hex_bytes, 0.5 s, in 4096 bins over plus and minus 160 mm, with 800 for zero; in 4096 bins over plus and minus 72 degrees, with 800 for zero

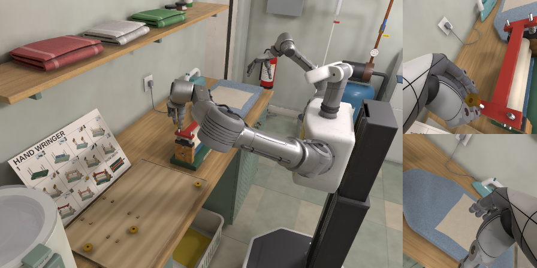R 352 642 1626, 0 100 0, -94 0 35, 104, tips 9 -10 133, 25 112 135, 7 113 135, -11 113 131. L -81 663 1111, 0 100 1, 34 0 -94, 19, tips 15 -31 134, 26 -66 135, 7 -68 135, -11 -47 60. Base. Camera 1747, 1 54 84, 100 -3 0

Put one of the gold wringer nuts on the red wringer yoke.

8008008008008008000008008008008008008008008008008008008008097F5866800800800F58800800800800800800800800800800800800800800800
